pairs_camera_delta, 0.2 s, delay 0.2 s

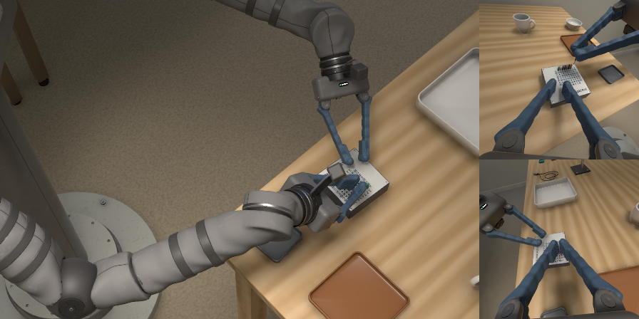R 209 49 1371, 66 -16 73, 61 68 -40, 3. L 221 -6 1446, 21 97 7, -97 22 -10, 14. Camera 1315, -2 -49 -87

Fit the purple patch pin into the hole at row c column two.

R: position x=+13 y=-19 z=+5 rotation rx=+0.0 ry=-0.1 rz=+0.0 grip=-2 | L: position x=-2 y=+6 z=+15 rotation rx=+1.0 ry=-0.5 rz=+0.2 grip=+1
